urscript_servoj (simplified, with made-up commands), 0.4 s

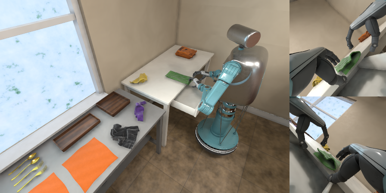R joints -17 16 -26 127 -16 -14 18, 394 -63 833, 64 31 -70, 63 31 71, 65, tips 15 7 124, 21 87 125, 4 87 125. L joints 20 43 -73 126 -61 -50 87, 394 55 832, 65 -30 -70, -63 30 -71, 52, tips 15 -13 124, 21 -80 125, 4 -80 125. Torso joints 270. Base. Camera -30 1331 1759, 49 -58 -65, -79 -61 -4
right: servoj([-0.3032, 0.2773, -0.4549, 2.2083, -0.2817, -0.2459, 0.3081])
right: rq_move(83)
right: set_thumb([0.015, 0.007, 0.124])
right: set_index([0.021, 0.087, 0.125])
right: set_middle([0.004, 0.087, 0.125])
left: servoj([0.3441, 0.7423, -1.2735, 2.1982, -1.0587, -0.8790, 1.5187])
left: rq_move(117)
left: set_thumb([0.015, -0.013, 0.124])
left: set_index([0.021, -0.080, 0.125])
left: set_middle([0.004, -0.080, 0.125])
set_torso([0.270])
set_base([0.000, 0.000, 0.0000])

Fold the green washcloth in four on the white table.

right: servoj([-0.2670, 0.2556, -0.4609, 2.1503, -0.2818, -0.2283, 0.3071])
right: rq_move(70)
right: set_thumb([0.015, 0.005, 0.124])
right: set_index([0.021, 0.089, 0.125])
right: set_middle([0.004, 0.089, 0.125])
left: servoj([0.3512, 0.6923, -1.2750, 2.0952, -1.1016, -0.8471, 1.5757])
left: rq_move(89)
left: set_thumb([0.016, -0.008, 0.124])
left: set_index([0.021, -0.086, 0.125])
left: set_middle([0.004, -0.086, 0.125])
set_base([0.000, 0.000, 0.0001])
